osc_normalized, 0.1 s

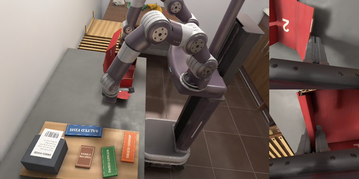R 406 -142 919, 0 -2 -100, 8 100 -2, 13. L 433 227 922, -4 -39 -92, 7 92 -39, 2. Base. Camera 376 850 1636, -5 -71 -71, -99 -5 11

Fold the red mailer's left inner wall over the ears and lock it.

[0.000, 0.000, 0.000, 0.000, 0.000, 0.000, 0.85, -0.004, -0.044, 0.098, 0.009, -0.001, 0.000, 0.81, 0.000, 0.000, 0.000]
